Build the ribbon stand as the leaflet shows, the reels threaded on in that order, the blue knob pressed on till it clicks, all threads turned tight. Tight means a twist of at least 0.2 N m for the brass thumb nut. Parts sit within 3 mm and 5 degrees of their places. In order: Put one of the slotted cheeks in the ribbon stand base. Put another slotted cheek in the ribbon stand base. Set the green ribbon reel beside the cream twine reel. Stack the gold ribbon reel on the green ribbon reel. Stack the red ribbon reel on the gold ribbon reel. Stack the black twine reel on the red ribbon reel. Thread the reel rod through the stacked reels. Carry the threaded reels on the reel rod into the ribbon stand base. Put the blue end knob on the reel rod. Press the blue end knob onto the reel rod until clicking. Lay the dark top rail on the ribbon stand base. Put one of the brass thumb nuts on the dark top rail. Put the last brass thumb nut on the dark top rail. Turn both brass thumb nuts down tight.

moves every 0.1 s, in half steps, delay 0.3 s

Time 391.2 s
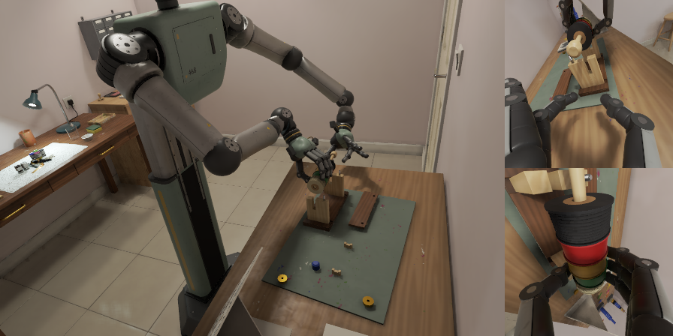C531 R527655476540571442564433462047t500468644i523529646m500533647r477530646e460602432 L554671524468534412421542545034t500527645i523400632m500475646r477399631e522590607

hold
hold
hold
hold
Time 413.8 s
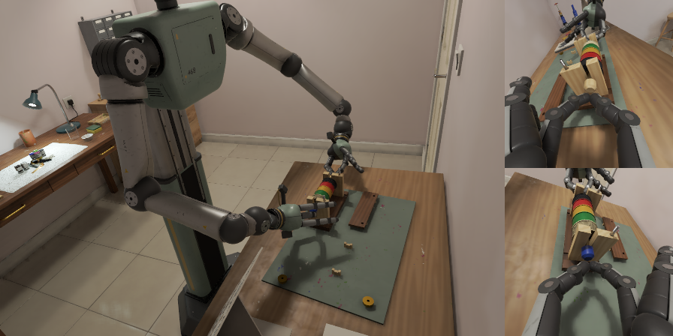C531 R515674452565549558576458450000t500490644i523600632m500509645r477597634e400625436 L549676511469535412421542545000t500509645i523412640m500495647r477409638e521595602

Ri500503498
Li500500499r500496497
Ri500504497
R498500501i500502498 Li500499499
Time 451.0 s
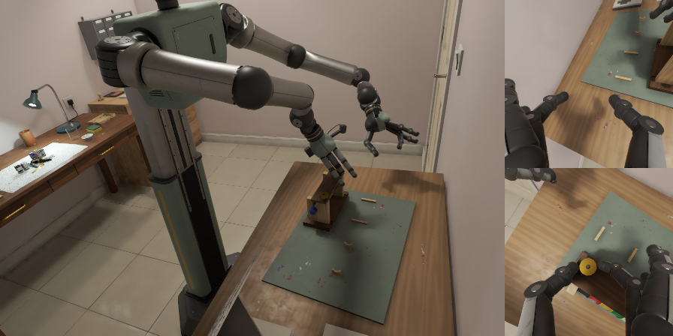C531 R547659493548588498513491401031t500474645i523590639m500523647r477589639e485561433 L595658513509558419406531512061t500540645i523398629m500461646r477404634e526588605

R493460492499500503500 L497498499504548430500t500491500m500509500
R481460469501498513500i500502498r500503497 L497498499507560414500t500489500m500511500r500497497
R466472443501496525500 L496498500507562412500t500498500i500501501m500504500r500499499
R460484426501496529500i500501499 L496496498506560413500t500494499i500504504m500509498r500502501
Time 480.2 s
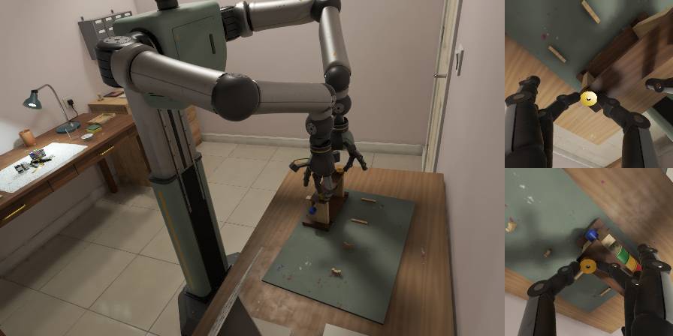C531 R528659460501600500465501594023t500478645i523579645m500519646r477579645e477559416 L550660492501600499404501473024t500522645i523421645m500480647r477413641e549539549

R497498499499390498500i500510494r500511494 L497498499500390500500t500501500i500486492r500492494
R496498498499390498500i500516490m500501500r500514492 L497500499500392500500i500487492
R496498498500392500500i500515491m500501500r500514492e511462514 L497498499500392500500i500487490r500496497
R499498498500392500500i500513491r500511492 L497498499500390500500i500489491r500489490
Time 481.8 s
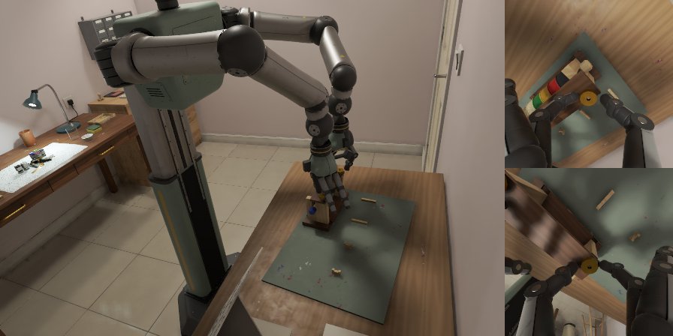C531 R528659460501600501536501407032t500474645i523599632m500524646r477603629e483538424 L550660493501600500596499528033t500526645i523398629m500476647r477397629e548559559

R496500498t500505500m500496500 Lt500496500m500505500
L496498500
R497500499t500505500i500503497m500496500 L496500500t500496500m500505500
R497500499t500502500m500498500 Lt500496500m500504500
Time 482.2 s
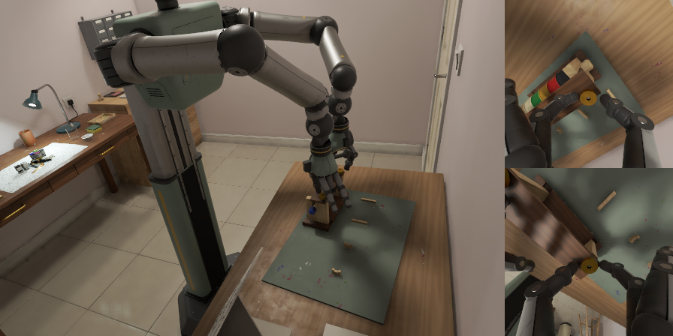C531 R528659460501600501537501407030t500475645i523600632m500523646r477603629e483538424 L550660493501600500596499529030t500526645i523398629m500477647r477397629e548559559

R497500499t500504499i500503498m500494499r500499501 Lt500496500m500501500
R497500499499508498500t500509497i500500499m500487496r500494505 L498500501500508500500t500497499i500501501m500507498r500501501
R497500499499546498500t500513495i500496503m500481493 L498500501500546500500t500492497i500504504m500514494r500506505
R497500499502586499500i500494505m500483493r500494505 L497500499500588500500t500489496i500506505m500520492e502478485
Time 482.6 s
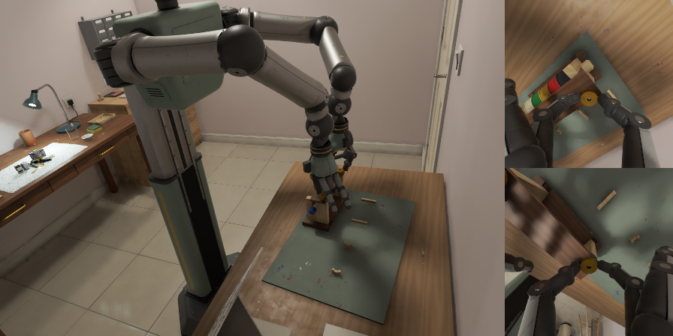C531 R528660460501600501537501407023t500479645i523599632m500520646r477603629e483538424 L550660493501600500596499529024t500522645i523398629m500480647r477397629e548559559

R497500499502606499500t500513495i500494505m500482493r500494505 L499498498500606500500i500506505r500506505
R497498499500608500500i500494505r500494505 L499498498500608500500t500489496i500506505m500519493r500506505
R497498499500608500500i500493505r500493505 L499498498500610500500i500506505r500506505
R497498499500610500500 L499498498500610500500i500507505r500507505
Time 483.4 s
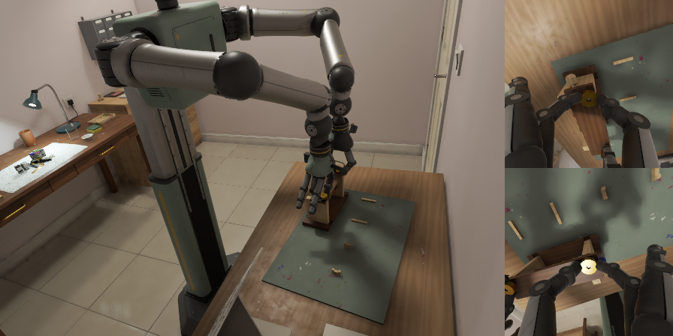C531 R528660460502600500422501437019t500480644i523589640m500518646r477589640e479549418 L550661493501600500556500417020t500520644i523409639m500483646r477409638e549552556

R497498502500610500500r500495503 L497498499500608500500e498472480
R497498502500610500500 L497498499500610500500i500505503r500503501e499480482
R498498501502608499500i500500499r500496502e497520502 L496498498500610500500r500502501e499492491
R498498501502608499500e503504505 L496498500500608500500i500502501r500503501
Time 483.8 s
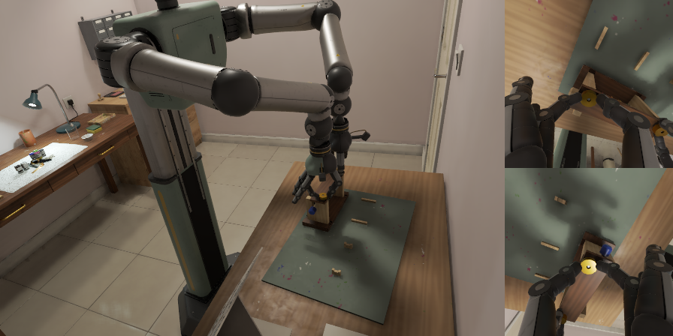C531 R528660460502600499401502515019t500480644i523589640m500518646r477585642e477557416 L550661493502600500477500403020t500520644i523414642m500483646r477417643e549546553

R498498501500610500500e503496505 L496498500500610500500
R498498501500604500500e503502505 L496498500500604500500
R498498501500564500500r500498500 L497498502500562500500
L497498502500522500500
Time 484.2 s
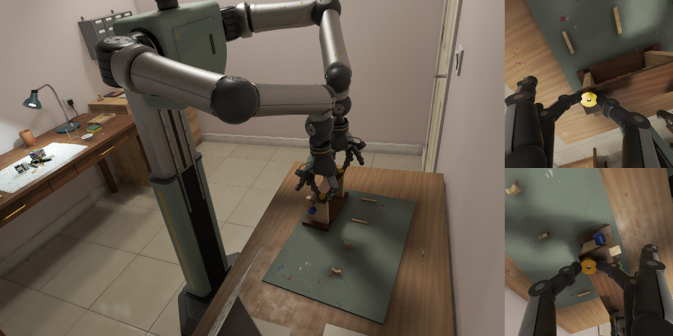C531 R528660460501600500444501583019t500480644i523585643m500518646r477580644e476561416 L550661492502600499413501451020t500520644i523418644m500483646r477420644e549542550

hold
Li500501500
Rt500510497i500504498m500486495 Lt500492498m500514495
Rt500503499i500501499m500495499 Lt500497499m500505498
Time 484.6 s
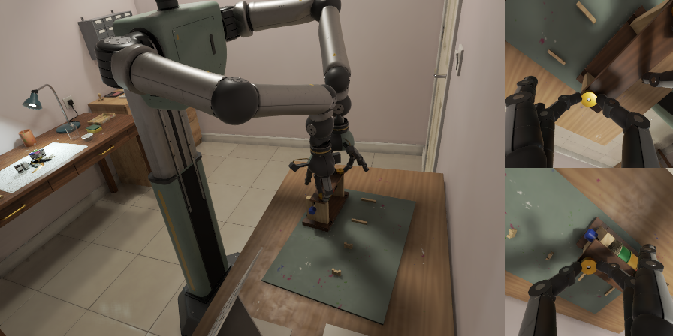C531 R528660460501600500480501598019t500480644i523584643m500518646r477578645e476561416 L550660492502600499401502488020t500520644i523418644m500483646r477422645e549538548

R497496502t500499500i500499500m500501500 L497496502t500501500i500499500m500499500
R497494502i500499501
R497494502500494500500i500497502m500501500 L498494501500492500500t500501500
R497496502500456500500t500500499m500501500 L498494501500454500500t500501500m500500499
R497498502500412500500t500497500i500503498m500503500r500504498e511476507 L498496501500414500500t500503500m500498500
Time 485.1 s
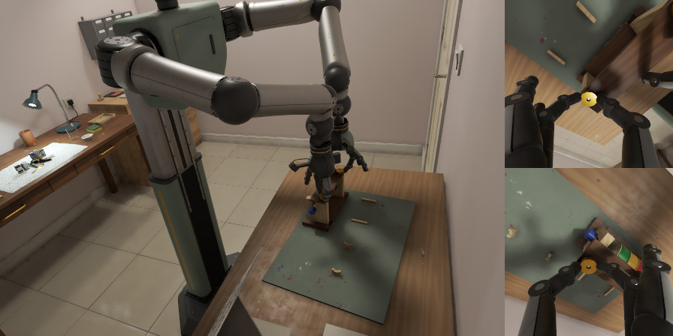C531 R528660460501600500480501598022t500479645i523584643m500519646r477578644e476561416 L550660492502600499401501488023t500521644i523418644m500480647r477422645e549538548

R497498502500394500500t500496500i500505497m500504500 L498500501500394500500t500504500m500497500
R497498499500390500500 L499500498500390500500
R496498498499390498500i500503498r500503499 L500498500500390500500t500502500i500492495m500497500r500491495
R497498499499392498500i500508494r500509495e510462508 L497498499499392498500i500486491r500484491
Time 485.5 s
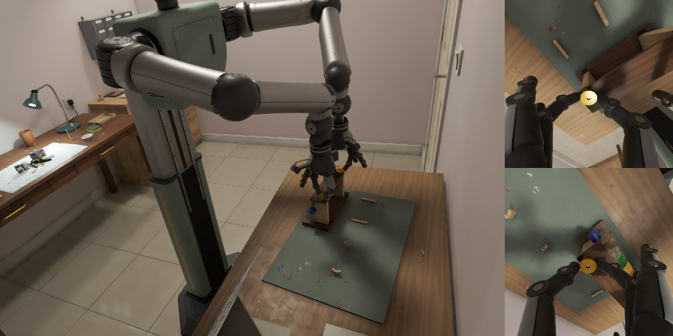C531 R528659460501600499449501586025t500477645i523582644m500520646r477579644e477558416 L550660492501600499410501456025t500522644i523418644m500479646r477422645e549540550

R497498499500392500500i500508494m500501500r500512493 L497498499499390498500i500485490r500483490
R499498498500390500500i500510493r500513492 L497498499500390500500r500485490
R497498499500390500500i500510492m500501500r500510493 L498498501500392500500t500501501i500493494r500490492
R497498499500390500500r500509493 L497498502500392500500i500495496r500493495e499522505
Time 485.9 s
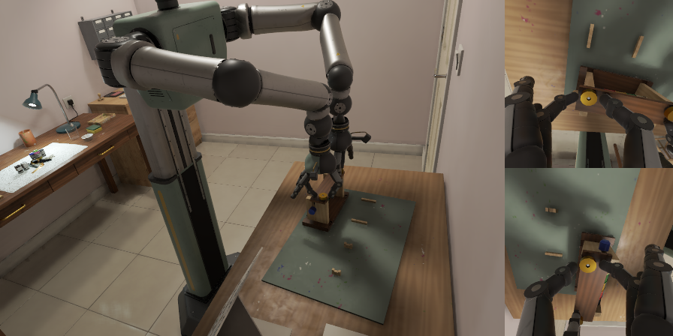C531 R528659460502600499402502520031t500474645i523588640m500523646r477584642e479551417 L550660493502600500472500404031t500525644i523412640m500476647r477415641e549547554

R499498498500392500500 L498498501500390500500
R499498498500392500500 L497498499500390500500i500496496r500498498
R497498499500390500500i500501499r500502498e508480509 L496498500502392499500
R497498499500390500500i500501499e505488509 L496500500502392499500i500497497
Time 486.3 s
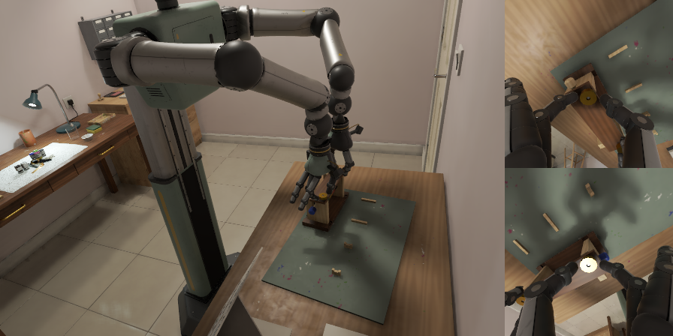C531 R528659460502600500419501441032t500474645i523600631m500524646r477598633e481544420 L550660493501600500552499415033t500526645i523402633m500476646r477400631e549552557

R497498499499392498500e503492505 L497498499500392500500i500498498
R498498501499400498500 L498498501500398500500
R497500499500436500500 L498498501500436500500
L497498499500478500500
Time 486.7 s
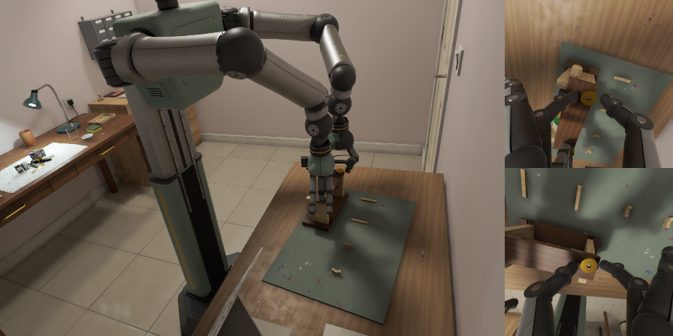C531 R528659460501600501489501401032t500474645i523602630m500524646r477602629e482539423 L550660493501600501598499480033t500526645i523401632m500476646r477398629e549558558

L497498499i500498498
hold
R496498500500500500500t500502500m500499500 Lt500498500i500495496m500502500
R496500500t500505500m500495500 Lt500494500m500505500
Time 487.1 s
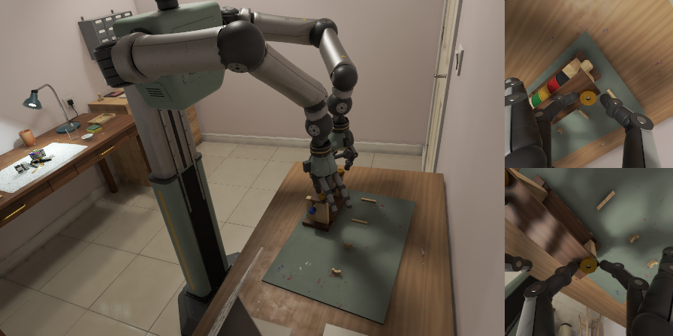C531 R528659460501600501537500407032t500474645i523603629m500524646r477602629e483536424 L550660493501600501596499529033t500526645i523402633m500476646r477398629e548561559

R497502499 L497500502
Rt500505500m500495500 Lt500494500m500505500
R498500501t500501500m500499500 L497500499t500498499m500502499
Rt500504499i500498502m500494498r500499501 Lt500494498i500500499m500509497r500502502
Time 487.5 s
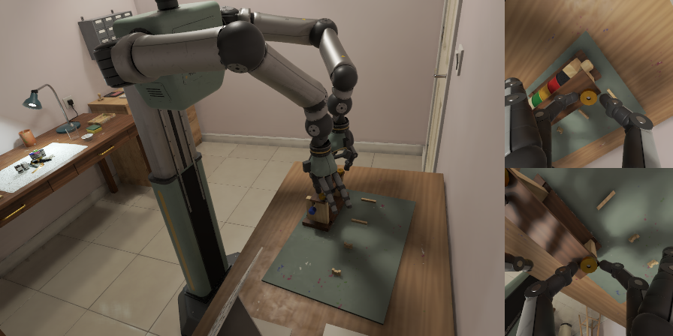C531 R528659460501600501537500407030t500475645i523603629m500523646r477602629e483536424 L550660493501600501596499529030t500525645i523401632m500477646r477398629e548561559

R497500499500508500500t500509497i500494505m500486495r500497503 L497500499500506500500t500490496i500503503m500516494r500504504
R497500499502546499500t500512495m500481492r500494505 L497500499500546500500t500487495i500507505m500519493r500506505
R497498499502586499500i500494505m500483493r500494505 L497498499499588498500i500507505r500506505
R497498499500604500500t500512496i500494505m500482493r500494505 L497498499499604498500i500506505r500506505e503476486
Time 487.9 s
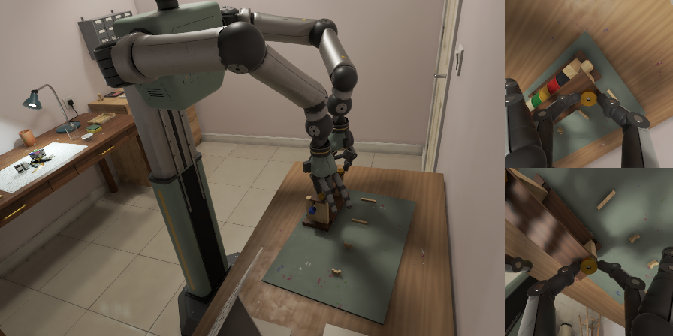C531 R528660460501600501537500407024t500478645i523602629m500520646r477602629e483537425 L550660493501600501596499528023t500521645i523399631m500480646r477398629e548561559

R496498500500608500500i500494505r500494505 L497498499500608500500i500507504r500507505
R496498500500610500500i500493505r500493505 L497498499500610500500t500488496i500507504r500507505
R496498500500610500500r500493504 L497498499500610500500i500507504r500507504
R496498500500610500500r500493504 L497498499500608500500i500507504r500507504e502472480
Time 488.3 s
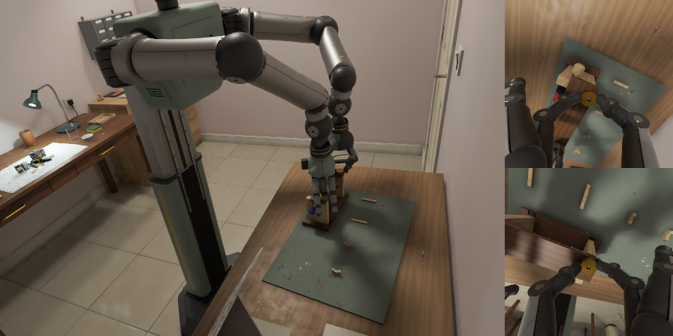C531 R528660460502600501483501401020t500480644i523596635m500518646r477596634e482542421 L550661493501600500597499475020t500520644i523407637m500482646r477404635e549558558

R497498502500608500500i500497502r500493504 L497498499500608500500i500507504r500507504
R497498502500610500500i500497502r500493504 L497498499500610500500i500506503r500507504
R497498502500610500500r500493504 L497498499500610500500
R497498502502610499500 L497498499500610500500i500503501r500504502
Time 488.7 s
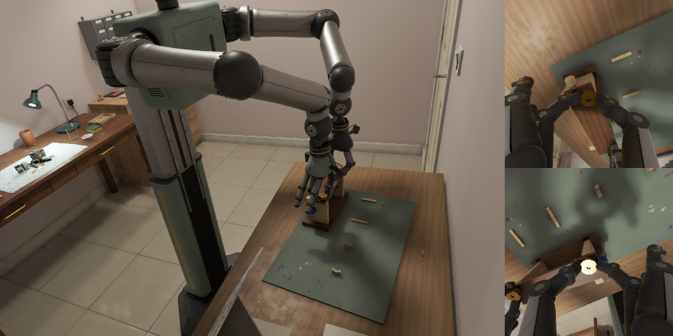C531 R528660460502600500416502446020t500480644i523589640m500518646r477588640e479550417 L550661493501600500547499412020t500520644i523415642m500482646r477413640e549552556

R497498502502610499500 L496498500500610500500
R497498502500610500500 L496498500500610500500e498470478
R498498501500610500500e501512506 L496498500500610500500r500502501
R498498501500608500500e505498509 L497498502500608500500
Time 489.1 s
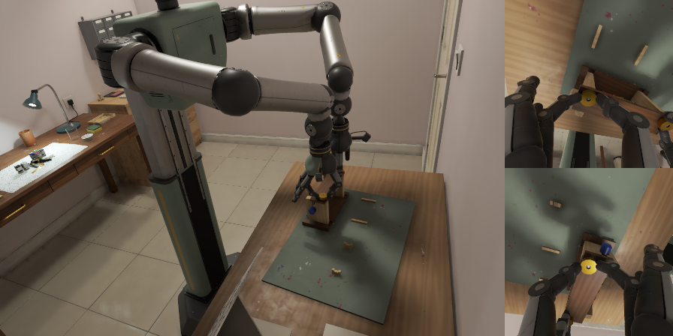C531 R528660460502600500407502536020t500480644i523586642m500518646r477580644e476559415 L550661492501600500457500410020t500520644i523421645m500482646r477420644e549545552

R498498501500600500500e503492505 L498500501498600501500
R498498501500564500500 L498498501498564501500
L498498501500524500500
R498498501500504500500 Lt500490497m500515495
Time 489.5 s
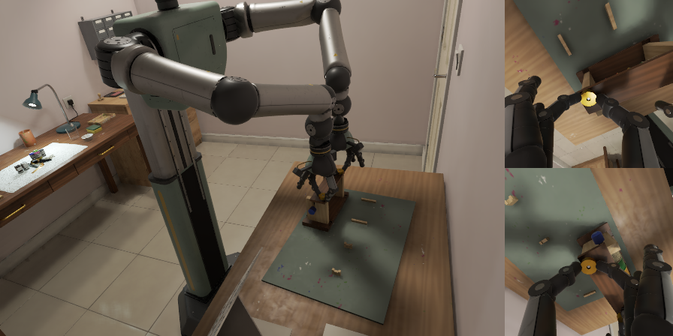C531 R528660460501600499462501593020t500480644i523586642m500518646r477579645e476560416 L550661492501600499405501470020t500520644i523422645m500482646r477421645e549538548

Lt500494498i500501500m500509497r500501500
Lt500495499i500499500m500507498
Lr500499499
Li500498499
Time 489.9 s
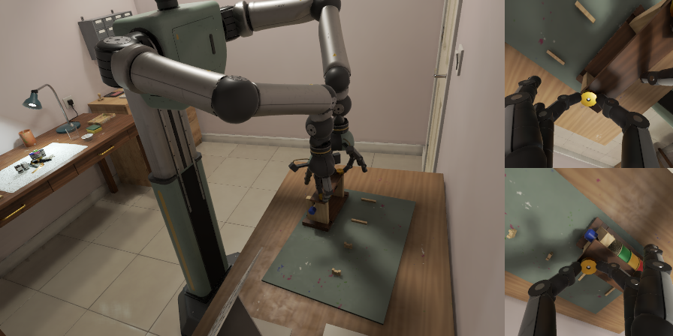C531 R528660460501600499481501598020t500480644i523586642m500518646r477579645e476561416 L550660492501600499401501489020t500520644i523422645m500482646r477422645e548538547

R498496501t500506498m500491497r500499500 Lt500497499i500500499m500504499r500499500
R497494502t500500501m500499500r500501500 L498498501t500499500i500501500m500501500r500501501
R497494502t500499500m500501500r500501500 L497496502t500501500m500499500
R497494502 L497494502
R497494502500474500500t500500499m500501500r500499500e508486505 L498496501499474498500t500501500m500499500
R496496500500430500500t500500499m500501500 L497496499499430498500t500501500
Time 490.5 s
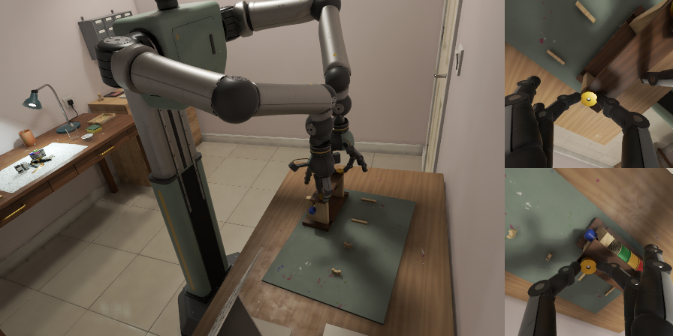C531 R528660460501600499481501598022t500478645i523586642m500518646r477580645e476561416 L550660492501600499401501489023t500521645i523422644m500481646r477422645e548538548

R497498499500402500500t500497499m500503500 L498498501500402500500t500504499m500497499
R498498501500392500500m500503500 L498500501500392500500m500497499
R498498501500390500500 L498498501500390500500i500496498r500495498
R497500499500390500500i500507495m500502500r500511494e511466510 L498498501500390500500t500502500i500488494m500498500r500487493
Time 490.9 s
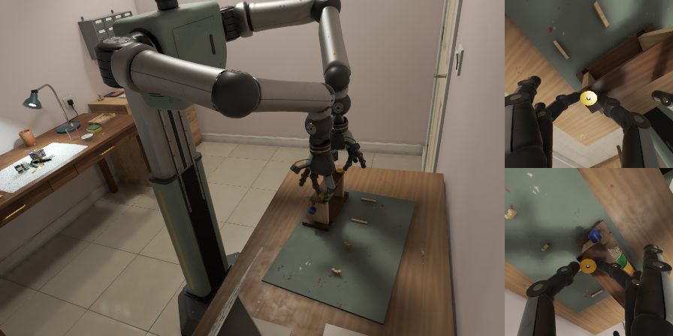C531 R528659460501600499449501586025t500477645i523586642m500520646r477579645e477558416 L550660492502600499410501456026t500522645i523422645m500479647r477423646e549539549

R496498498500390500500i500512491m500502500r500515491 L497498499500390500500i500486492m500499501r500486492
R496498498500390500500i500512491r500518488 L497498499500390500500i500484490r500488492
R497498499502390499500t500499501i500510492r500513491 L497498499500390500500i500486490r500489492
R498498501501390497500i500507495r500509493 L498500501500390500500r500489492
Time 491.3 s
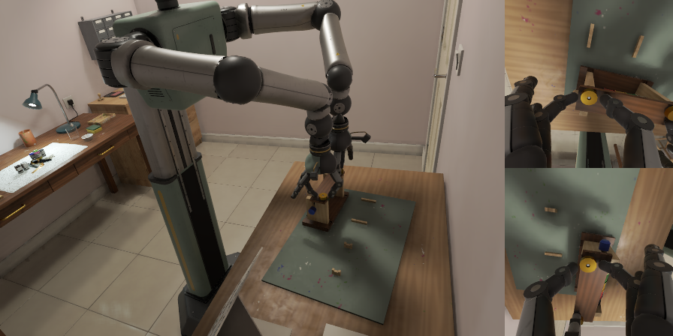C531 R528659460501600500402501520030t500475644i523589640m500523646r477584642e479551418 L550660493502600499472500404032t500526644i523415641m500476646r477415642e549546553

R499498498499392498500r500505496e513464518 L498500501500390500500i500494495r500491493
R499498498500392500500i500502498 L498498501501392497500
R498498501500390500500r500502498e507482512 L497496499502392499500e497520502
R497498499499390498500i500502498e502496503 L497498499500390500500i500499499
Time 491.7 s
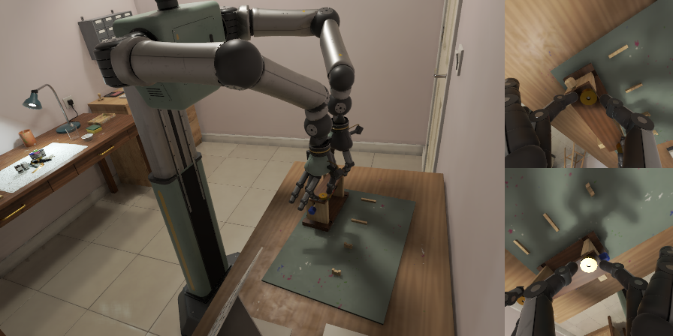C531 R528659460502600500419502442032t500474645i523601630m500524646r477600631e481544420 L550660493501600500552499415032t500526645i523400631m500476647r477401632e549552556

R497498499500390500500e502502503 L497498499500390500500
R497498499500390500500i500503498e502500503 L496500500500390500500
R498498501500416500500i500504496 L496498500500416500500
R498498501500460500500i500502498 L497498502500460500500
